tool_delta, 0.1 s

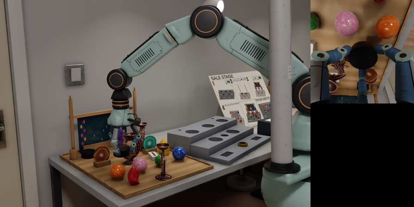R -125 377 1168, -1 100 0, -98 -1 -22, 53, tips 0 -33 146, 30 18 146, -30 18 146. Base. Camera 469, 0 18 98, 100 2 0

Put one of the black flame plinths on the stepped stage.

R505460467500500486485t500521492i473484487m527484487
